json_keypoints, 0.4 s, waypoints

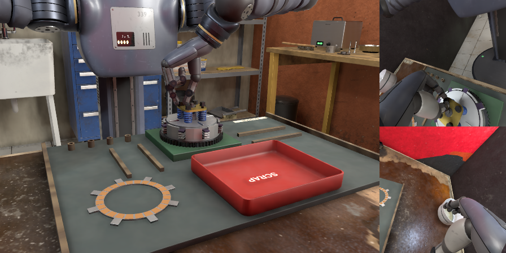R 461 -345 297, 0 0 -100, 92 -39 0, 96, tips 15 -12 123, 21 106 124, 4 106 125, -13 107 122, -28 104 102. L 430 23 107, 0 1 -100, 51 86 1, 0, tips 14 -37 124, 16 -57 125, 6 -45 63, -10 -42 56, -22 -41 51. Camera 1061 -232 268, -87 38 -31, 40 92 2
{"right": {"points": [460.6, -345.1, 416.8, 407.2, -322.7, 296.7, 514.2, -367.4, 296.8], "thumb": [15.0, -12.0, 123.1], "index": [21.1, 105.6, 124.2], "middle": [4.0, 106.3, 125.3], "ring": [-12.5, 106.7, 121.6], "little": [-28.1, 104.4, 102.2]}, "left": {"points": [429.6, 21.4, 227.0, 435.2, 31.4, 107.1, 425.0, 14.2, 106.9], "thumb": [14.1, -37.2, 124.2], "index": [15.9, -56.9, 125.3], "middle": [6.4, -45.0, 62.6], "ring": [-10.3, -42.0, 56.1], "little": [-21.8, -41.4, 51.0]}}

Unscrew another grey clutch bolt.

{"right": {"points": [460.9, -345.8, 416.7, 407.5, -323.4, 296.7, 514.5, -368.2, 296.8]}, "left": {"points": [430.7, 21.1, 226.1, 429.2, 31.7, 106.1, 432.5, 11.6, 106.0], "thumb": [17.2, -50.0, 120.0], "index": [18.1, -44.0, 120.8], "middle": [6.4, -44.9, 62.8], "ring": [-10.0, -41.8, 56.5], "little": [-21.3, -41.3, 51.2]}}
